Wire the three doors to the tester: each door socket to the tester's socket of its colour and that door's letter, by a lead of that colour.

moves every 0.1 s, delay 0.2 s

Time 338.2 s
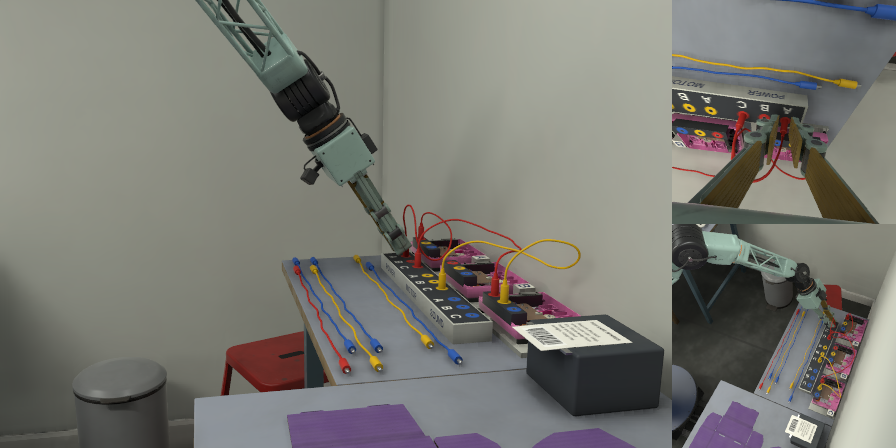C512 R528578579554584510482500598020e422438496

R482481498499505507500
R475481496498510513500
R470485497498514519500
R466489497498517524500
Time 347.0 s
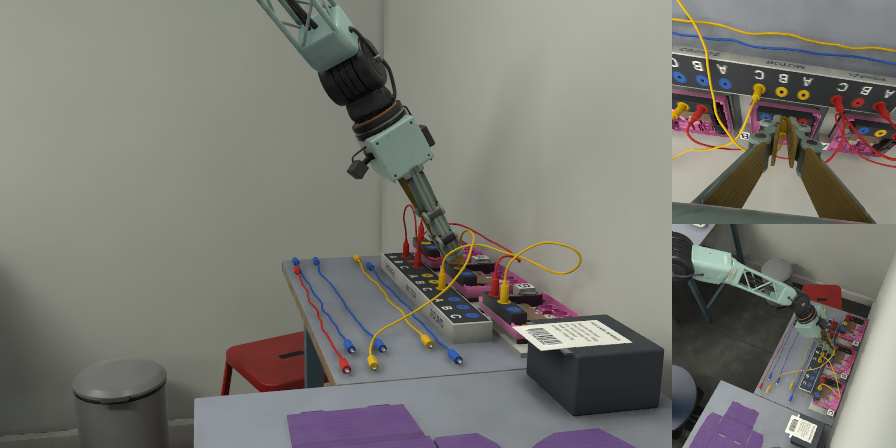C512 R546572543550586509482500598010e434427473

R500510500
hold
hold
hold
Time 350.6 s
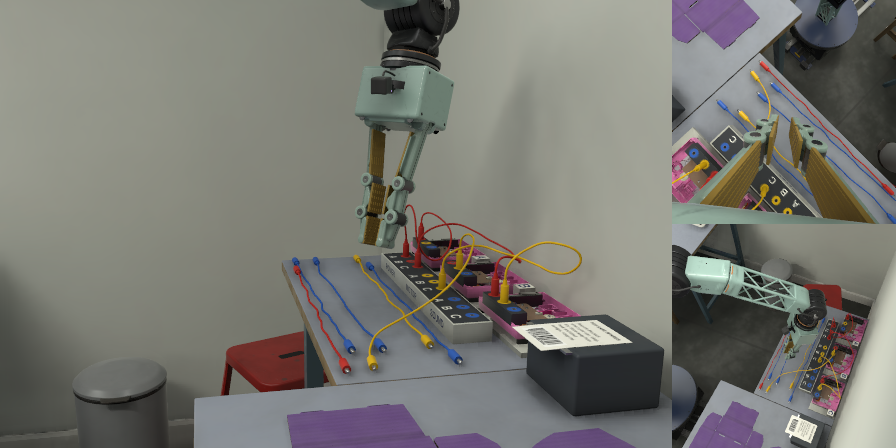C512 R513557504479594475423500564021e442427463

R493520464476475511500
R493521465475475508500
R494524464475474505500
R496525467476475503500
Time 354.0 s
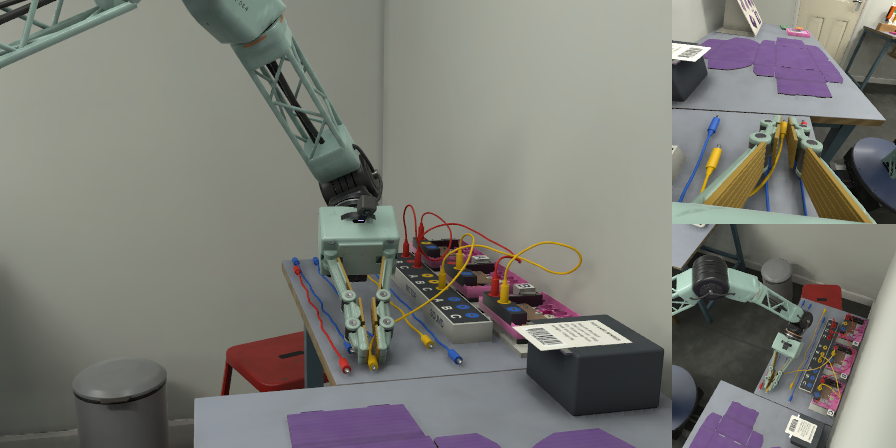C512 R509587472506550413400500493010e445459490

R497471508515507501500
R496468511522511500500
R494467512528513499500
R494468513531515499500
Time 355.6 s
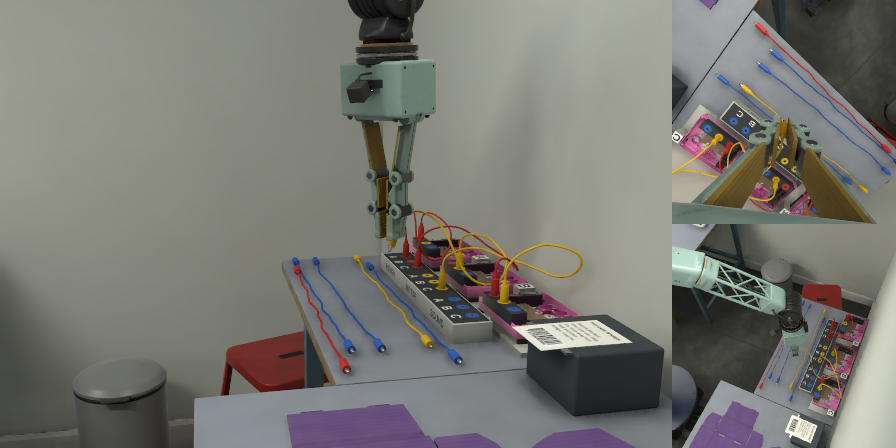C512 R519554513506600505434501575010e430410452

R517505531509518485500
R516510525507516487500
R514515520505514489500
R514519518503513490500
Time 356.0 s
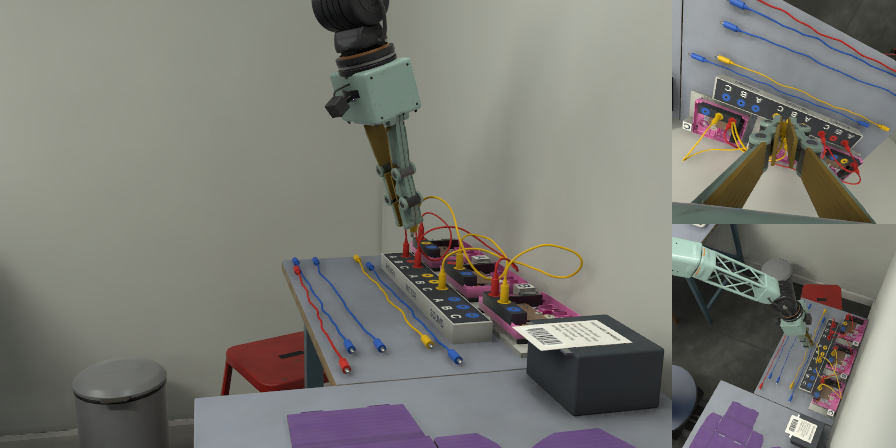C512 R527554528530595513460500591010e425408457

R513524516502511491500
R512530513502509492500
R509529509502506494500
R504522504
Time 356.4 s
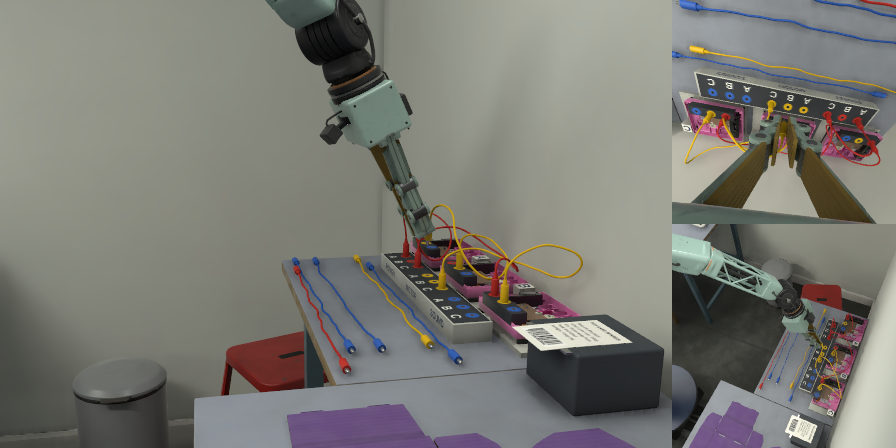C512 R533561535543589510477500597010e425414465

R501511501500500498500
hold
hold
R500501499
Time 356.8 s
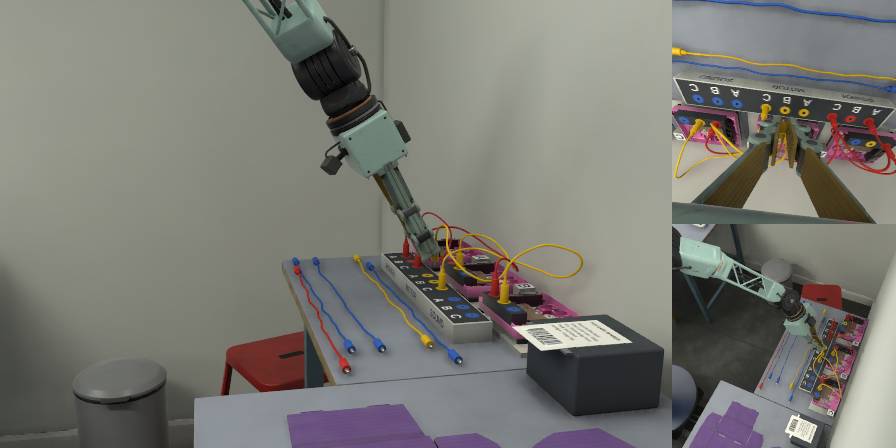C512 R536570538549587509482500598010e428419470

hold
R500504500
R500508500
R500513500
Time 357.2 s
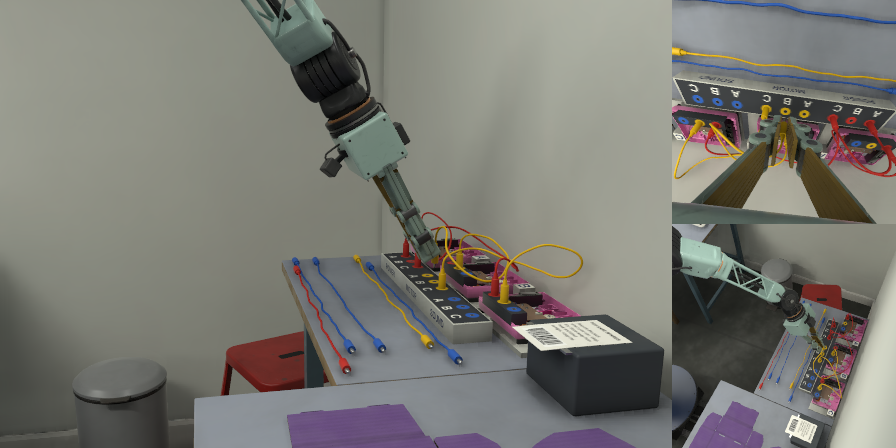C512 R535571537549587509482500598010e428419470

R500515500
R500513501
R500511501
R500509500500501500500
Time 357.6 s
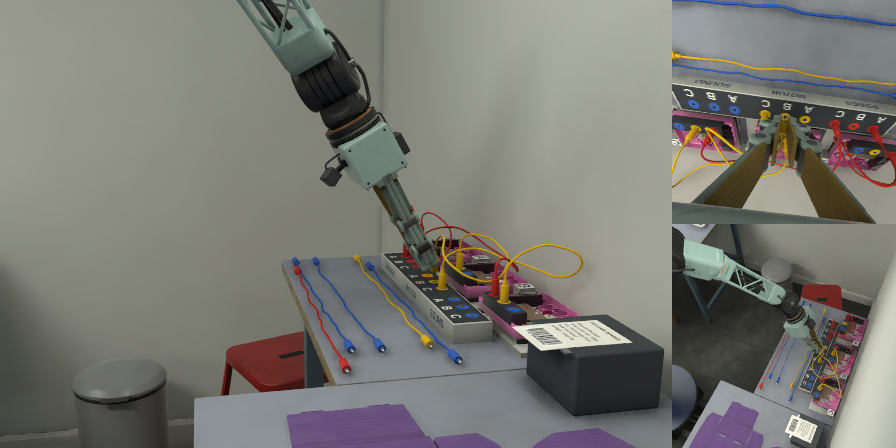C512 R535574537549587509482500598010e429422472

R500510500
R500511500
R500511500
R500509500
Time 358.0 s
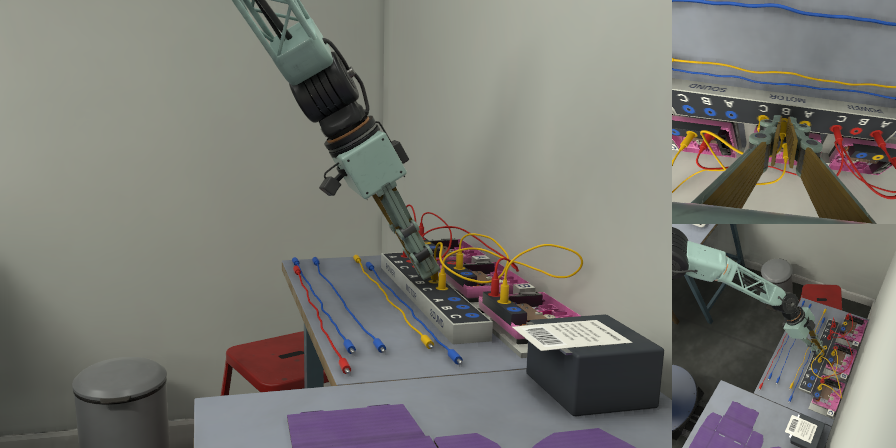C512 R535578538550586509483500598010e430423473

hold
hold
R500503499
R500500499
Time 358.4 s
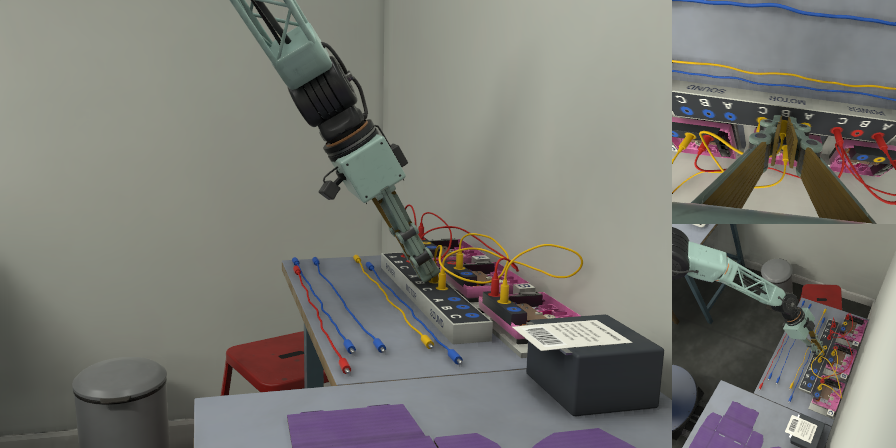C512 R535579538550586509483500599010e430424474

R500499499
R500499500500500500500
hold
hold
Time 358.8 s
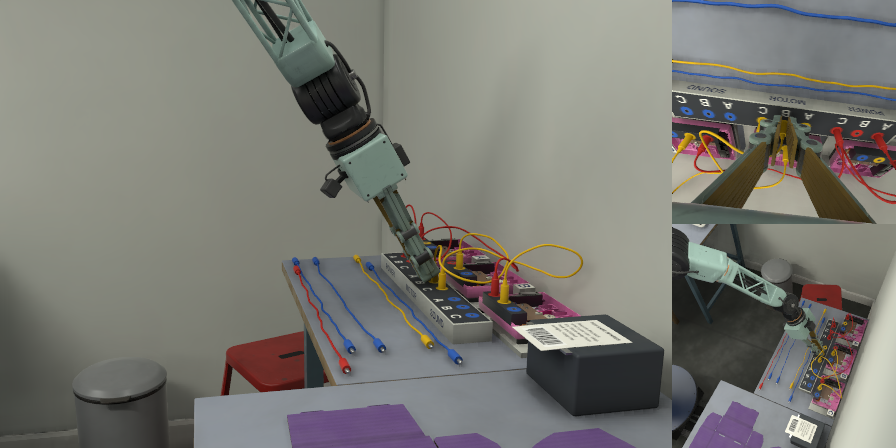C512 R535579538548587509483500598010e431424473

R500499500500500501514
R500499499501500500510
hold
R500500500
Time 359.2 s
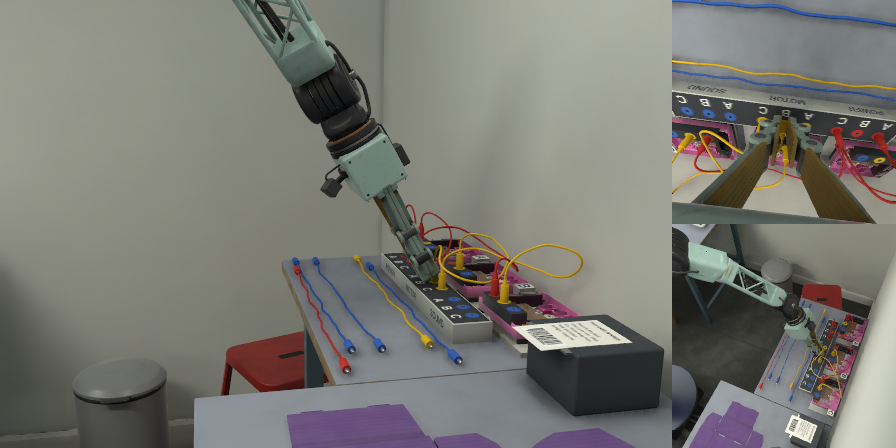C512 R535579538549587508483500598010e431424473

R500500501
R498497500
R496493499
R491487500499501501500
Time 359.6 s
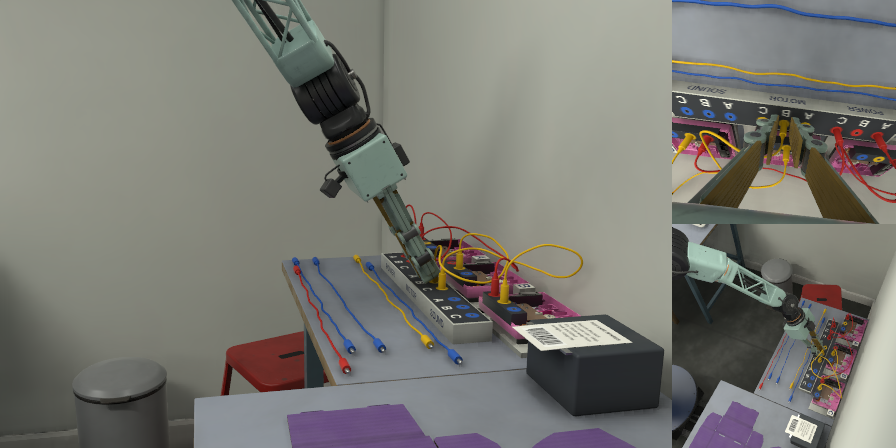C512 R535579537549587509483500598020e430424473

R488483502499503504500
R484481506498506508500
R482483510498509512500
R479487515498511517500
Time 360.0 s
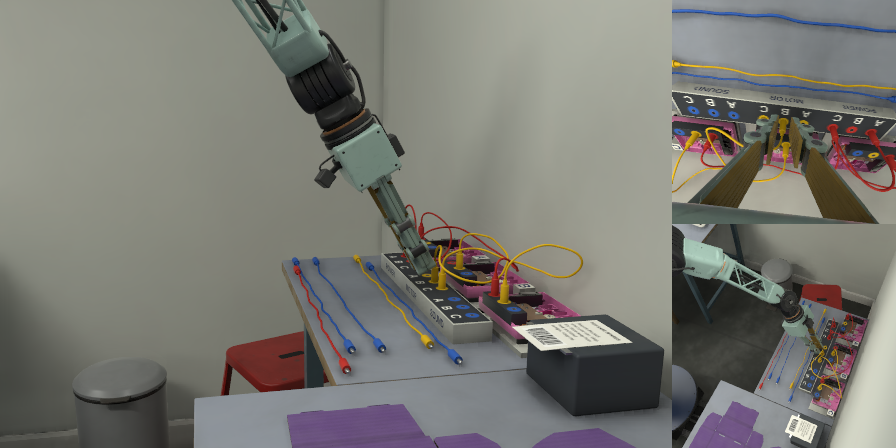C512 R532574538548588508484500599020e428421472

R477490518499514521500
R477491522500517524500
R478493526502518526500
R481495527504519527500
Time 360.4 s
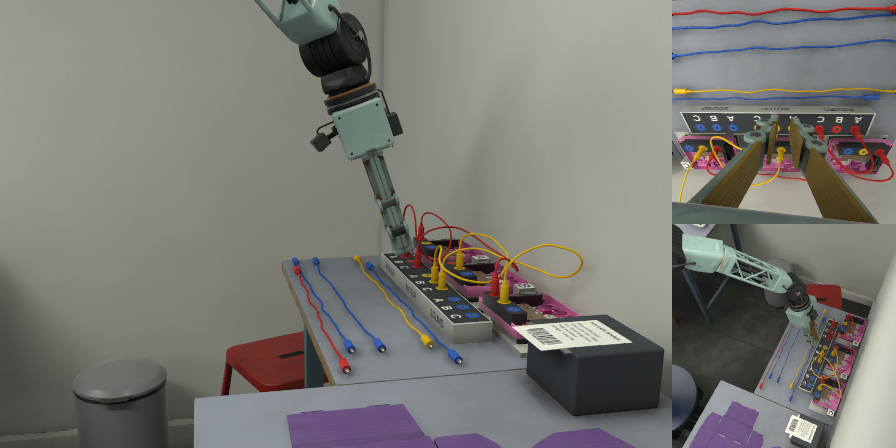C512 R524568543530596500500500600020e427422475

R485498528506521526500
R489500531508522524500
R494503532509523523500
R497505532511524522500
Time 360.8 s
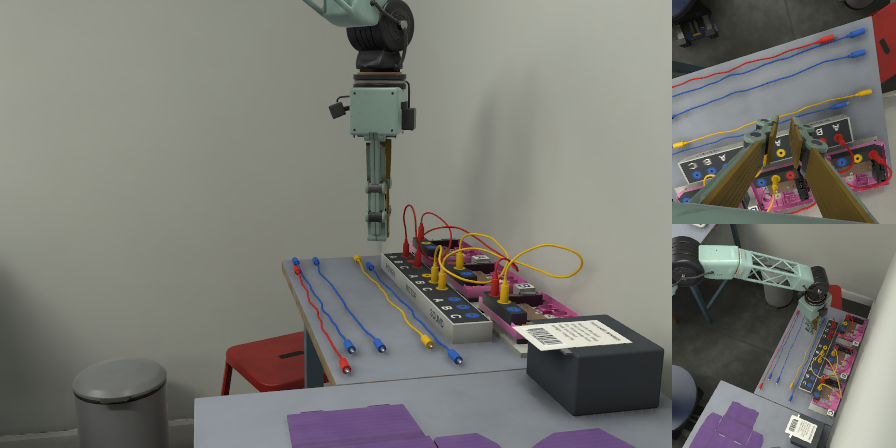C512 R516565553496600501528500596020e438437479

R498506531514524521500
R498505530516524519500
R498505530517525517500
R497506530518525516500
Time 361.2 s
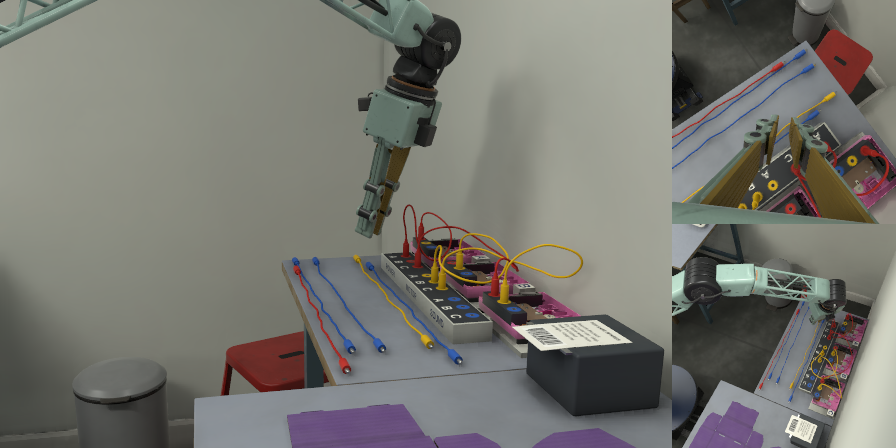C512 R514566566472594518558501582020e450453480

R496505528520525515500
R496507527521525512500
R496510524520524510500
R496513523518522508500
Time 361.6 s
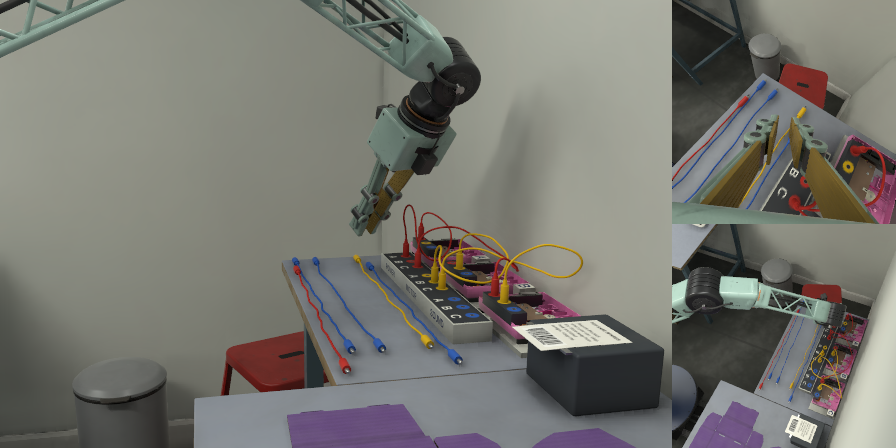C512 R513569579464580549581501558020e455454474

R497517521516520506500
R496519519515519504500
R496517514512515502500
R498513509508511501500
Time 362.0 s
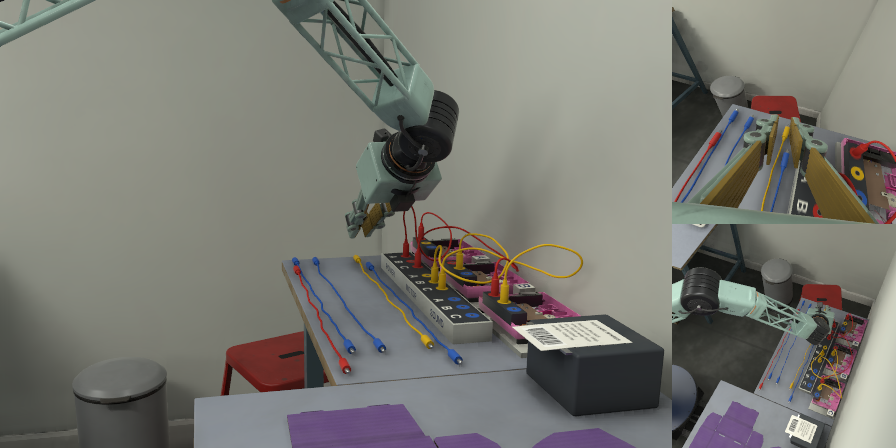C512 R511574589474561575595501531020e455451471

R499507505504506501500
hold
hold
hold
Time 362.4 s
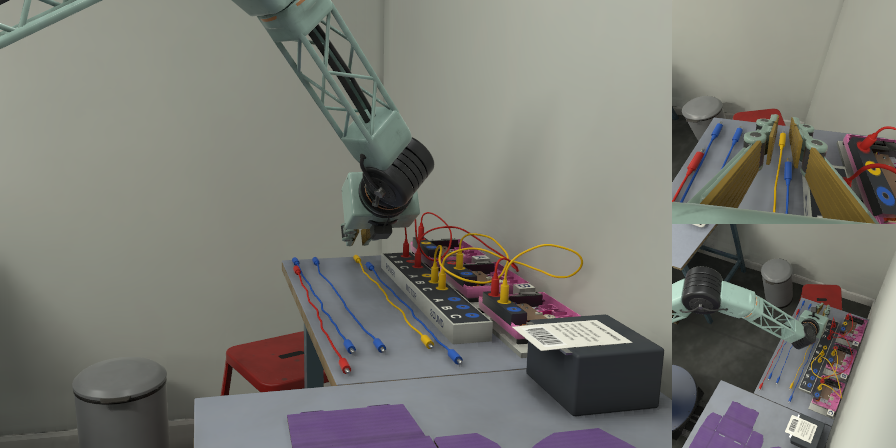C512 R510579593486550585599501516020e455452473

R500506500500500499500
R501512500
R501518501
R501518501
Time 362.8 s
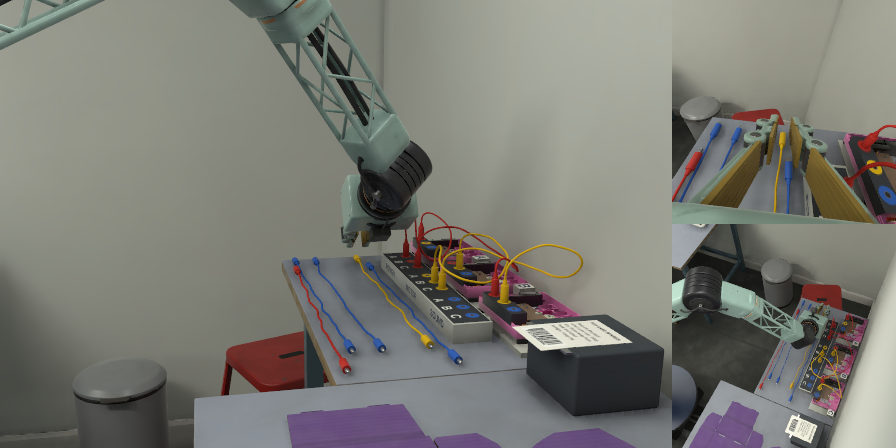C512 R510580593487550585599500516020e455452473

R501515500
R500509500
R500505500
hold
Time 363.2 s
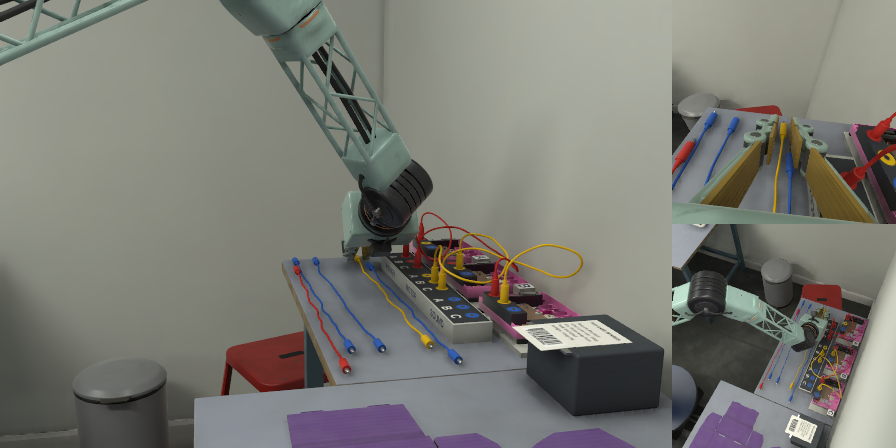C512 R510587593486550586599500516020e457457475

hold
R500500500500500499490
R500500500500500499490
R500500500500500500480
hold
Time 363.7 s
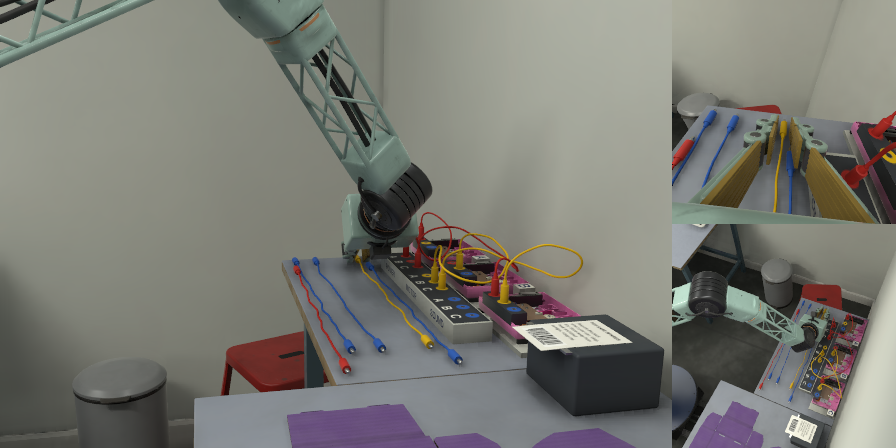C512 R510588593487550586599500516020e457458475

hold
hold
hold
hold
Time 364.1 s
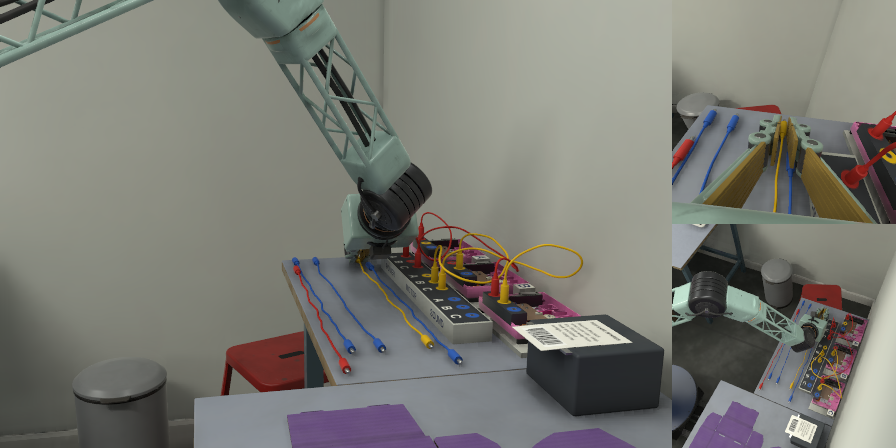C512 R510588593487550586599500516011e457458475

R500496499
R500491499499500500500
R500482499496498499500
R500476500493495499500
R499469501489492498500
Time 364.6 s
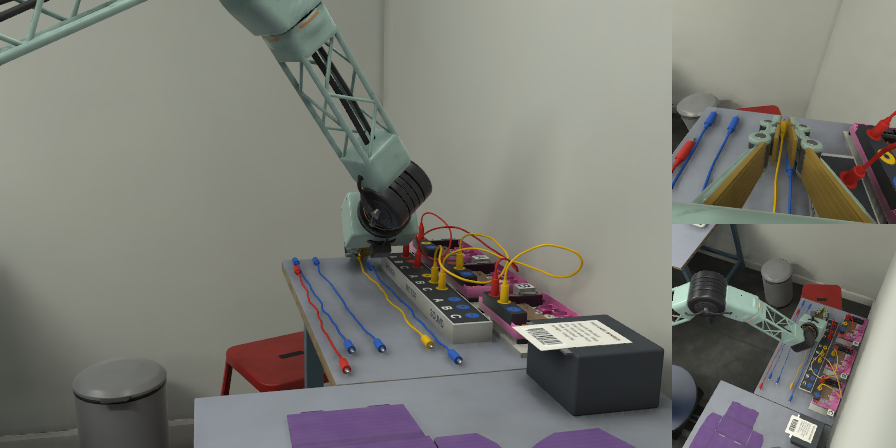C512 R510587593487550586599500515010e457457475

R499466503485489496500
R499466504483488495500
R500468503482487494500
R499471504482487493500
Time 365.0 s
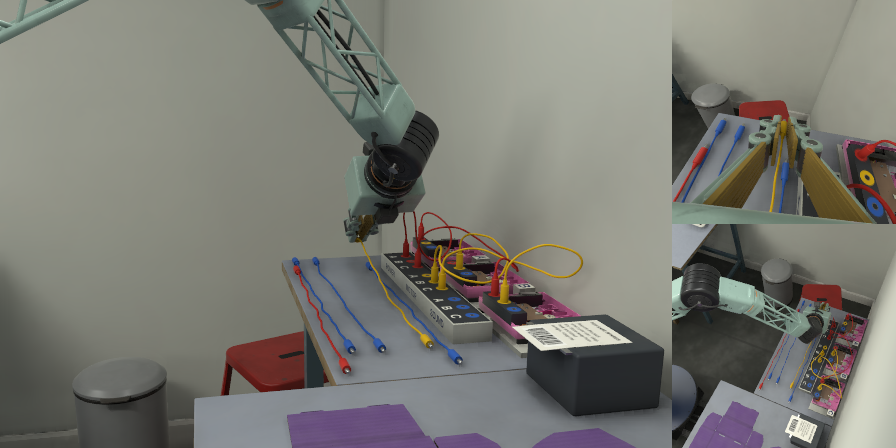C512 R510575594480561577597499525010e452449474

R498471505481485491500
R498471504480483489500
R500475502479480488500
R503482500480479487500
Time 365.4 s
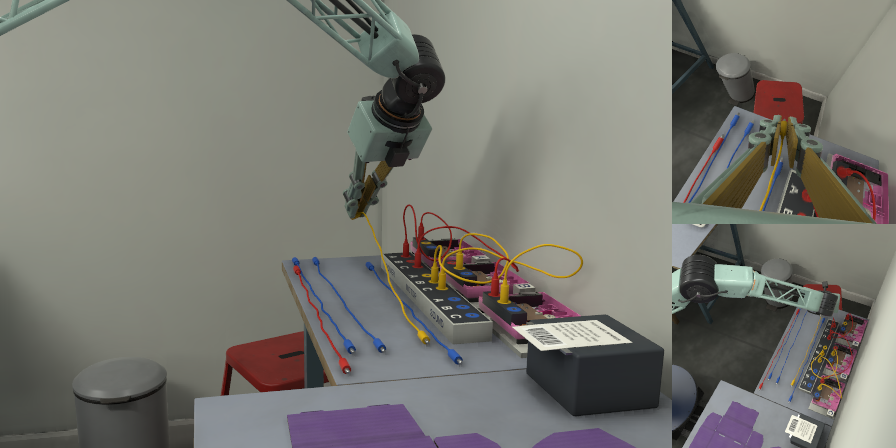C512 R509562595474580554590499544010e447448480

R505491497482477486500
R506498495484476485500
R507502494485476484500
R507502493486476482500
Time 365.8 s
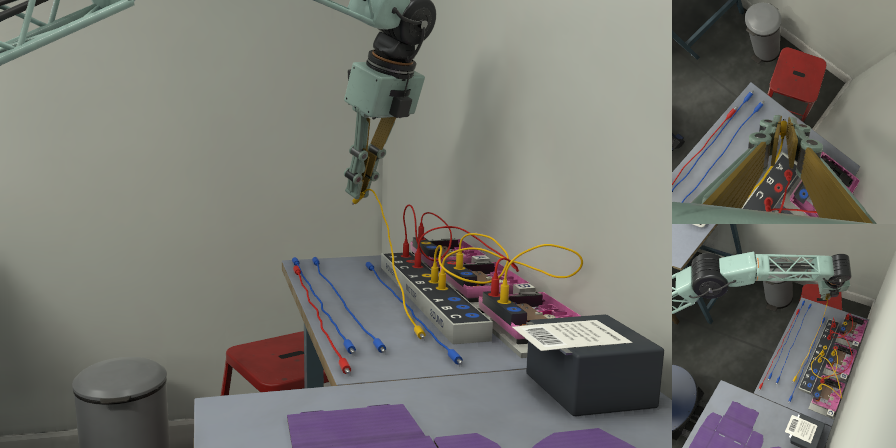C512 R510553595479595524573499568010e444460493

R506502491488475481500
R507501490490475480500
R509502490492475479500
R512501491494476478500
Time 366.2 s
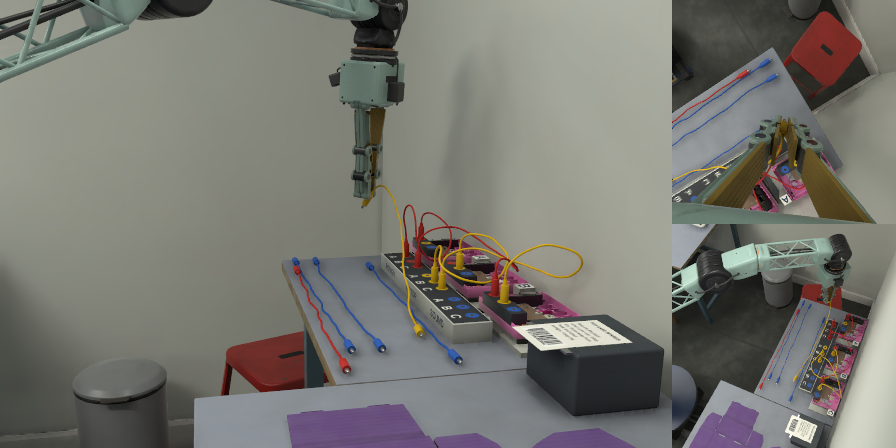C512 R513554591497600502545499589010e437465501

R519501493496476478500
R528500496498477479500
R536503499500479481500
R540508502501482483500
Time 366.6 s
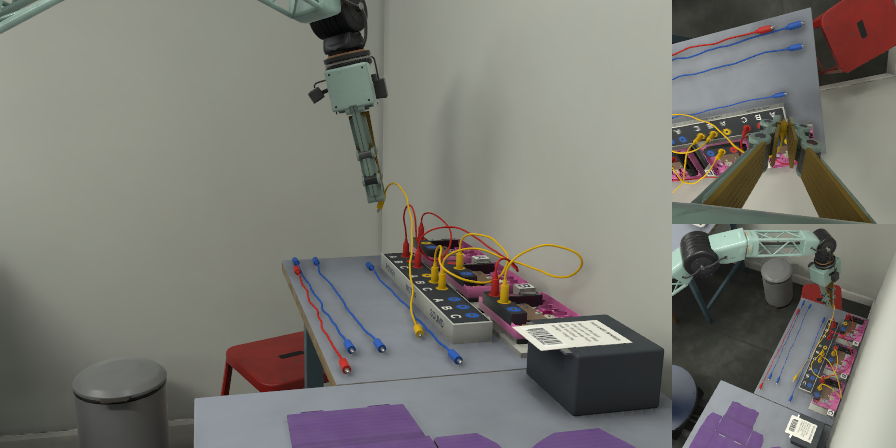C512 R519555588525597497512500599010e426448500

R536515503502486487500
R528521503502490490500
R517522501502494494500
R508519501501497497500
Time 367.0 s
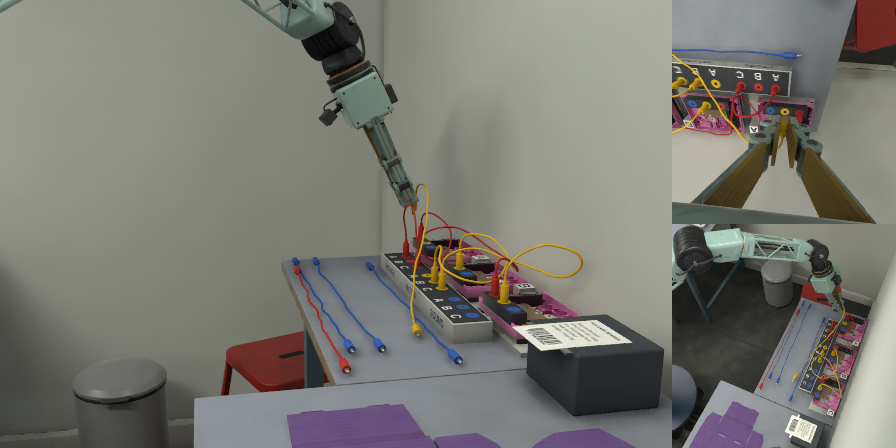C512 R534558588545589505487501599010e426443497

R502512500
R500505500
hold
R500500499500500500500
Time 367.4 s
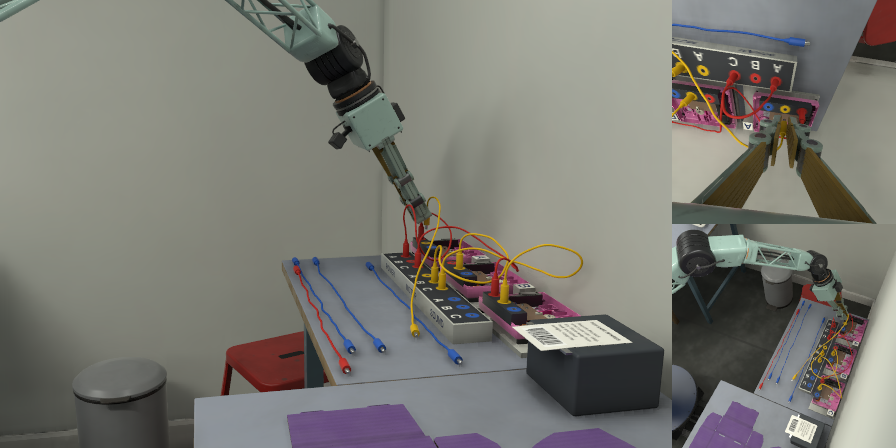C512 R539565588549587509482500598010e428446497

hold
hold
R500503500
R499507500
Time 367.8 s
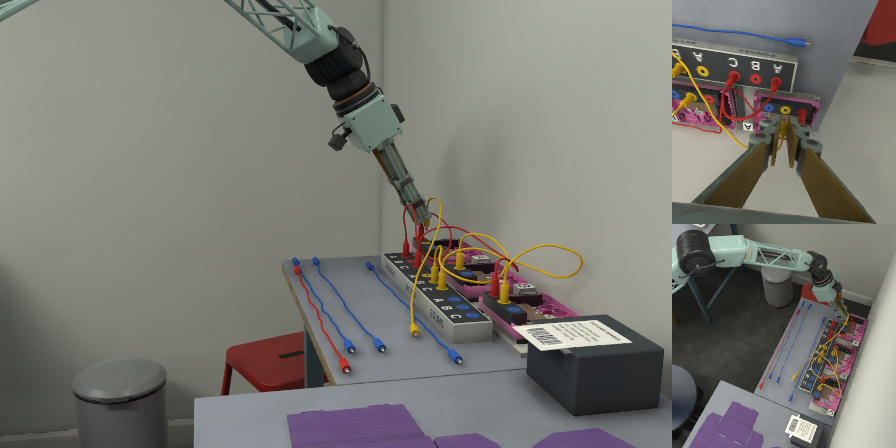C512 R539565588549587509482500598010e428446497

R500512500
R500514500
R500514501
R500512500
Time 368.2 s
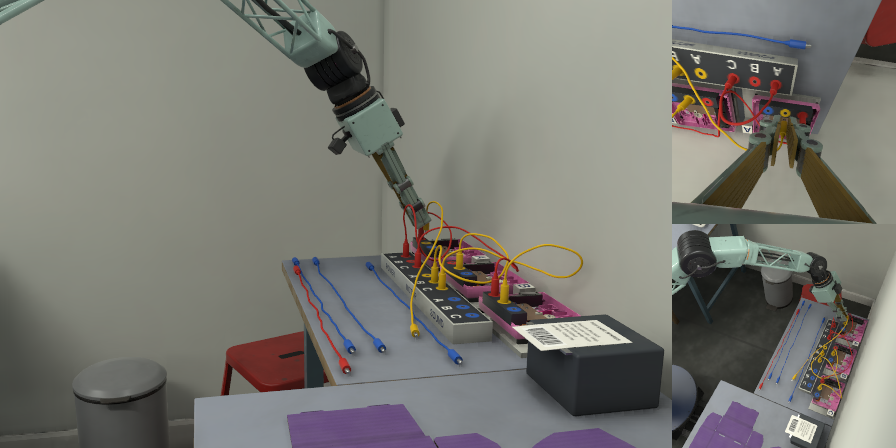C512 R539567588549587509482500598010e428447498

R500510500
R500510500
R500510500500501500500
R500511500
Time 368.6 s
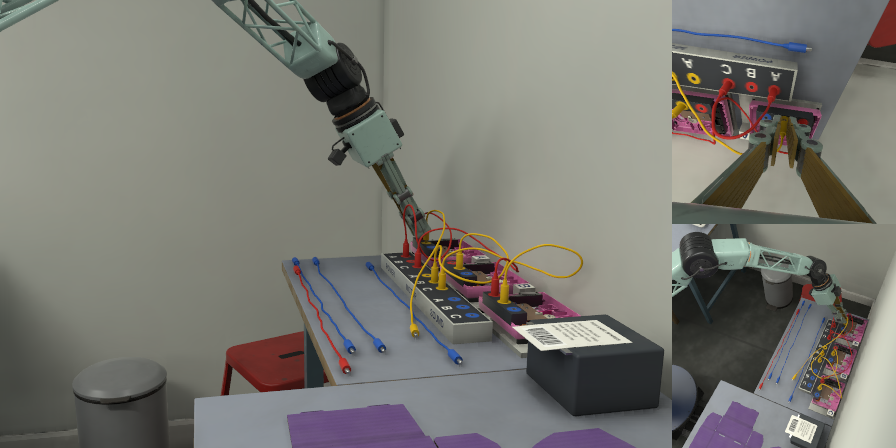C512 R539572588550586509482500598010e429449499

hold
hold
hold
R500502499
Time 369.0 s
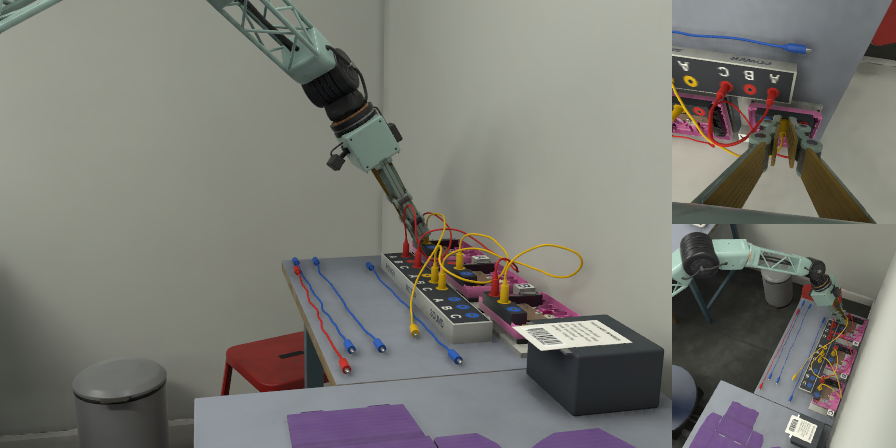C512 R539574588551585509482500598010e428449499

R500499499
R500498499
hold
hold
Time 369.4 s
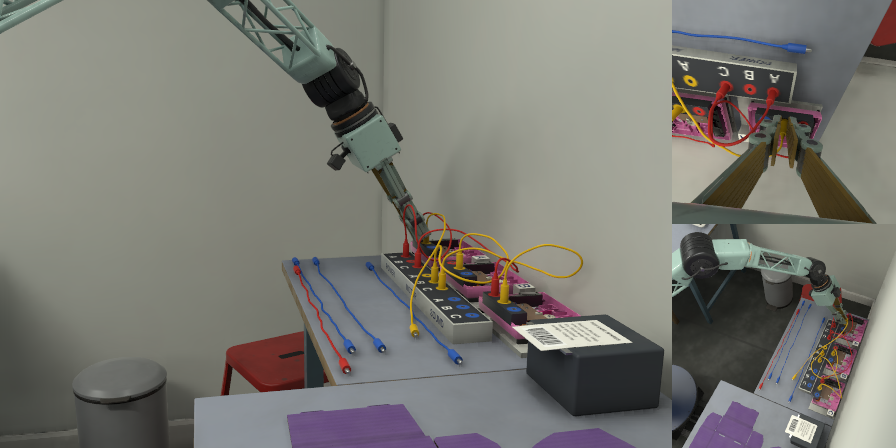C512 R539574588550586509482500598010e429449499

R499498500500500500514
R499498500499500500510
hold
R500499500500500500500
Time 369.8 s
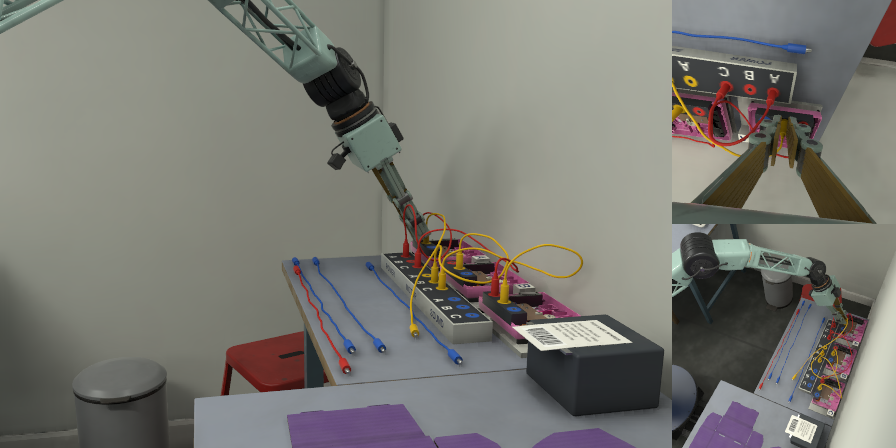C512 R539574588550586509482500598010e429449499

R500499499
R498495499
R493488499500500501500
R488479498
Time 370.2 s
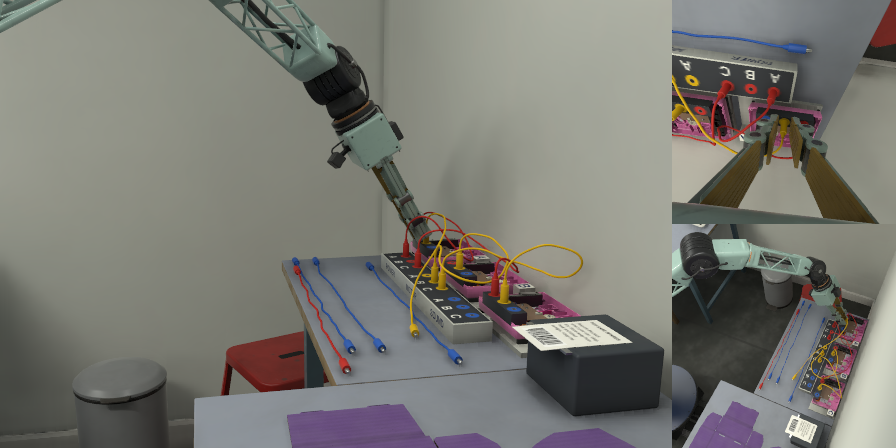C512 R539573588550586509482500598021e429449499

R482472494499499504500
R477466490498498508500
R475468481496494513500
R473473472495490518500
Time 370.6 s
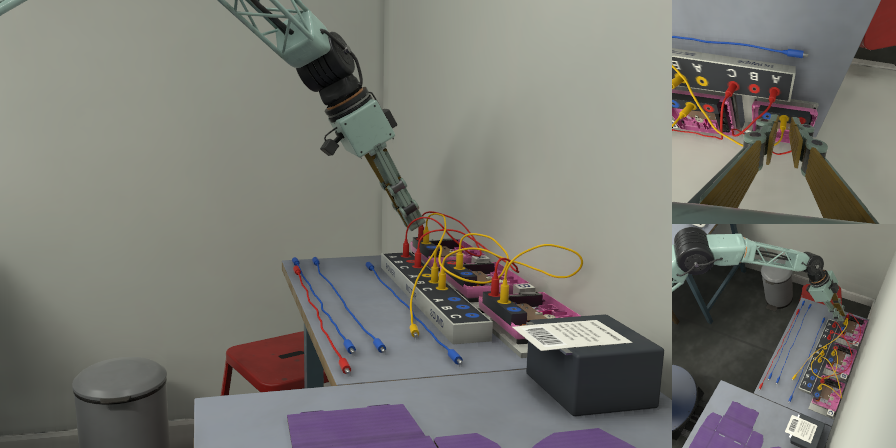C512 R534566587548587509482500598021e425442496

R474481463493486523500
R475488458490483527500
R479495455488481528500
R484500454487479527500
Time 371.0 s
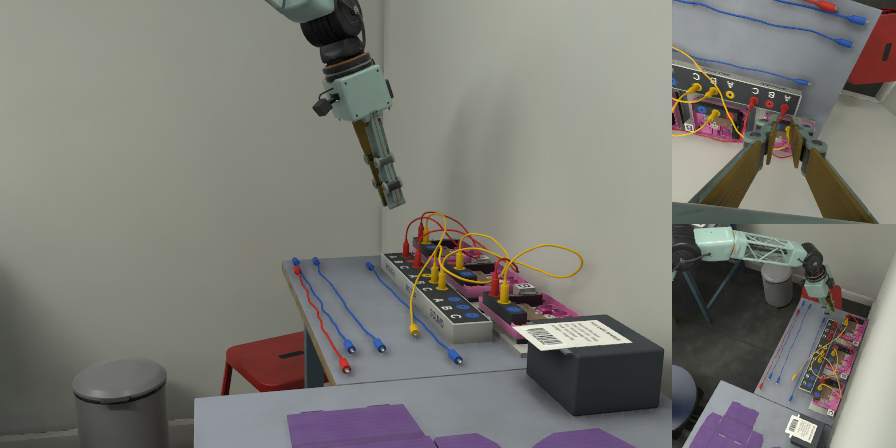C512 R523554577529595508469501595021e425432487

R492504453486478525500
R500509452484477523500
R507515452482476521500
R511518453480475519500
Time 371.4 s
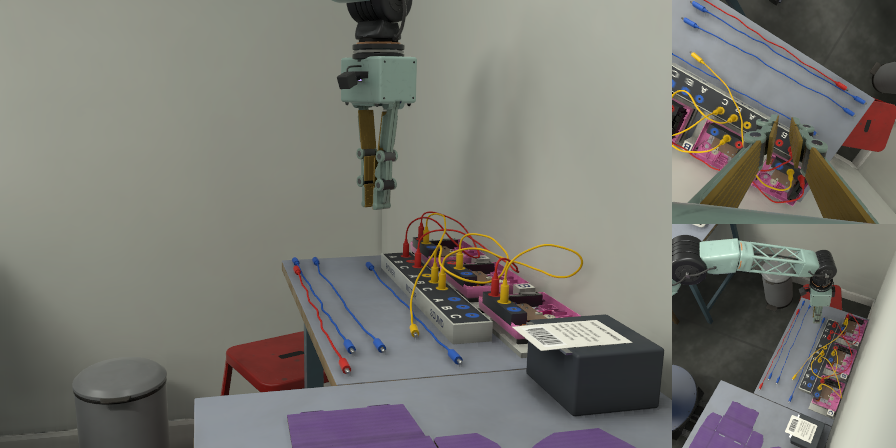C512 R516553558496600496442501582021e437439483

R512520453479475516500
R511520453478475514500
R510520453476474511500
R509521455475474509500
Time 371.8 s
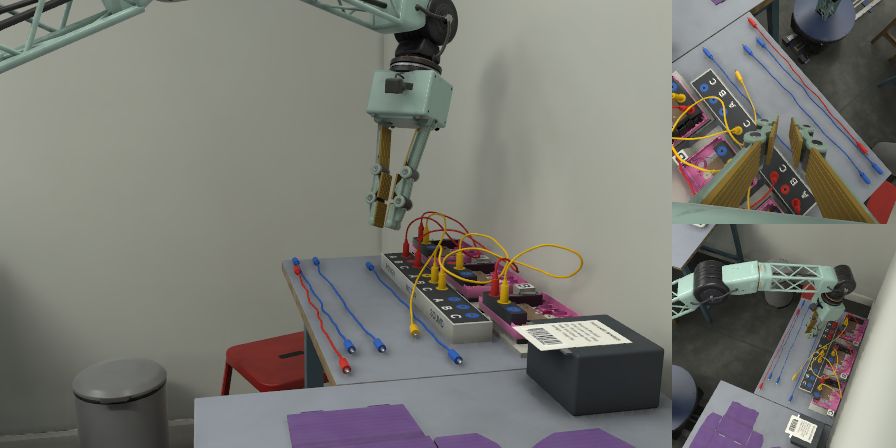C512 R520559539478593469418500557021e450464488

R508522455474474507500
R508523455474473504500
R507525458476474502500
R506524463479476500500
